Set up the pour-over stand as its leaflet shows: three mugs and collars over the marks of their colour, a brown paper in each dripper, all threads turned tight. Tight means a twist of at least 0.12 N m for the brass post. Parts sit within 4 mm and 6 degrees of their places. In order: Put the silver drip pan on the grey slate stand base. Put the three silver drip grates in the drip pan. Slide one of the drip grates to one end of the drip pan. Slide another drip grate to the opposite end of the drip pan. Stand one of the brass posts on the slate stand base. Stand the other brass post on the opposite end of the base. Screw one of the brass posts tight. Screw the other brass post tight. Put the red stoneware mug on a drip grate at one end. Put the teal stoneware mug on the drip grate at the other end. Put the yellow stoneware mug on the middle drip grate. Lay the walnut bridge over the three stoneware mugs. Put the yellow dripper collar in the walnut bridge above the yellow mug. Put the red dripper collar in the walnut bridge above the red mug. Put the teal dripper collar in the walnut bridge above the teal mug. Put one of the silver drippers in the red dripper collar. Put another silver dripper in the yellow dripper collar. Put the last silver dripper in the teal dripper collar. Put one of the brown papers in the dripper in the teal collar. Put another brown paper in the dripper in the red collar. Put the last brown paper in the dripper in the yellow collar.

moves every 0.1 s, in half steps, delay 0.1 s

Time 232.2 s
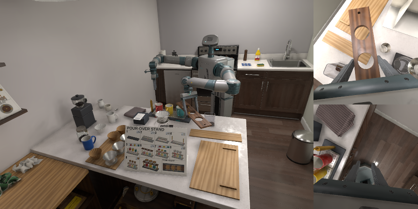C526 R478678719500600500509500600044e500614802 L551679573511594468406500466087e618618555

L448490645500474500500e370418559
L448490643502474500500e373432566
L448492641502476500500e377436574
L451492635502476500500e383450576
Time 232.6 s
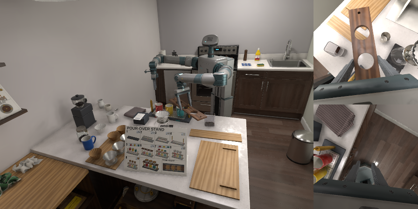C526 R477678720500600500509500600044e500614802 L542678595516594470412500453087e599606564

L456496617500480500500e399466569
L468500590500484500500
L480506559
L492510530
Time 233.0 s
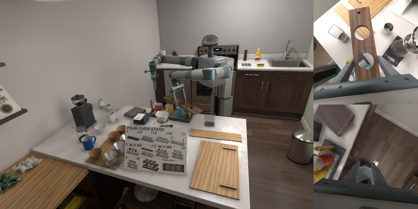C526 R477678720500600500509500600044e500614802 L536678612519594471417500445087e585601574

L499510512
hold
hold
hold
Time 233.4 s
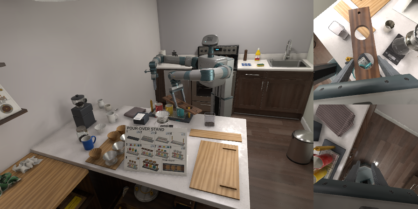C526 R477678720500600500509500600044e500614802 L536680613519594471417500444087e584602575

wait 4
L502498498
hold
L502498498
hold
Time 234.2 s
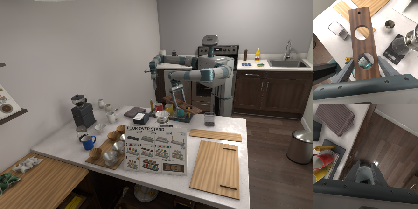C526 R477678720500600500509500600044e500614802 L535680613519594472417500444087e584602575

hold
L487496519500488500500
L469494542500478500500
L447490569500464500500
L432488588500458500500
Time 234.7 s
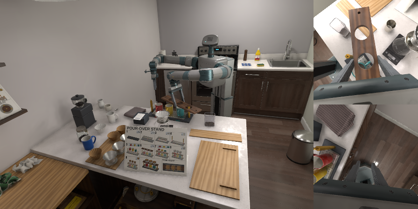C526 R478678720500600500509500600044e500614802 L532680617522594474423500437087e579602579

L423488597500454502500e412500586
L421490601500452502500e414502592
L423492601500452502500e417504597
L427498595500452502500e424516593
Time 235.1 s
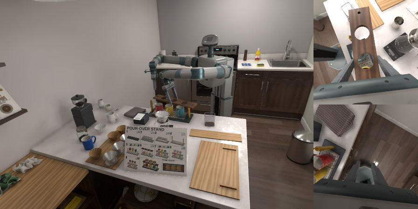C526 R477678720500600500509500600044e500614802 L518678635529594481445500417087e565602592

L445514572500464502500e443522570
L465532546500478502500e461532545
L485544521e478530523
L498546506e487532509
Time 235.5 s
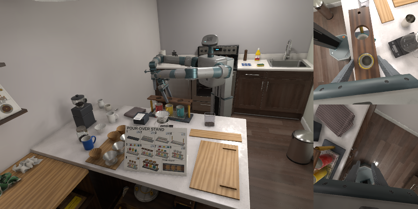C526 R477678720500600500509500600044e500614802 L511683643531594485456500410087e558606601

L502540500e494524504
L504532498
L504526500
L502516498502500502500
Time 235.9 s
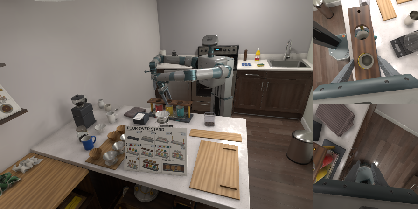C526 R477678720500600500509500600044e500614802 L511688643530594485456500410087e557609601

L504508496
hold
hold
L502498500500500500500
hold
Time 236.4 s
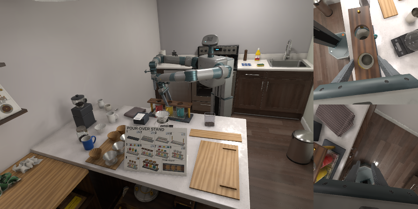C526 R477678720500600500509500600044e500614802 L511689643530594486456500410087e558610601

hold
hold
R504470500 L502498498500500500517
R504442500 L502494498
R502406498 L504468498498500498500
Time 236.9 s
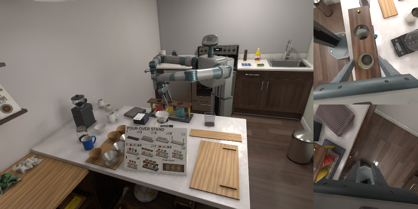C526 R477673720500600500509500600044e500612802 L511689643530594486456500410104e558610601

R504386498 L510440495
R504384498 L529416482500500500500
R504398500 L552410465504498504500
R504424498 L578422445505500508500e576450419
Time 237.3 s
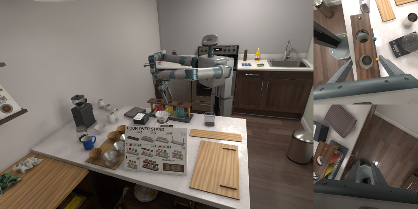C526 R477658720500600500509500600044e501605801 L514679641530594486456500410104e561604598

R504446498 L597438430505500510500e597456400
R504466496 L609452423505500512500
R504480498 L614458422507500513500
L613462423507500513500
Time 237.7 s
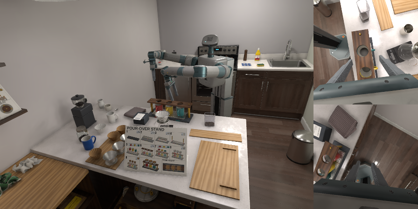C526 R478651720500600500509500600044e501601800 L529670629523597488456499410104e578597581

R502494500 L613462423507500511500
L613462423507498511500e638496413
L616462422507498511500e646498422
L616462422507500511500
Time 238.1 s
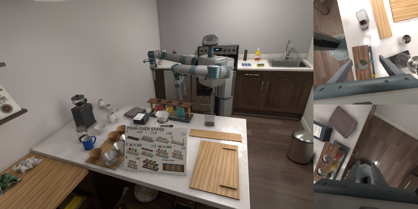C526 R477651720500600500509500600044e501601800 L546664617516598492457500410104e600596566

L616462422505500512500
L614462422505500512500
L614462422505500512500
L613462423505500510500
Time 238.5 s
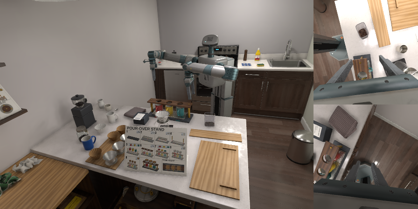C526 R478651720500600500509500600044e501601800 L566658603507600496457500410104e626599556

L611464425507500511500
L603466431505500510500
L588470440505500508500
L565478456
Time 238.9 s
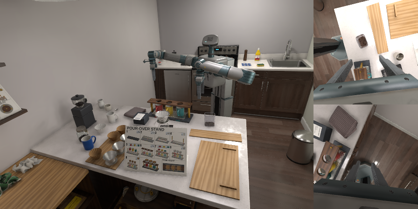C526 R478651719500600500509500600044e501601800 L582652592501600500457500410104e651606553

L544484473502500502500
L525490486
L515492493
L510494497
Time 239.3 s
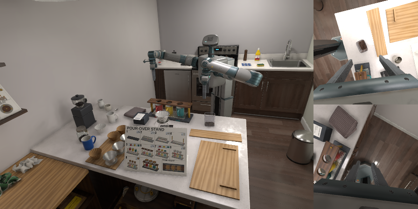C526 R477651719500600500509500600044e501601799 L586651589500600500456500410104e658609553

L508496499
L506496500500500502500
L504498500
hold
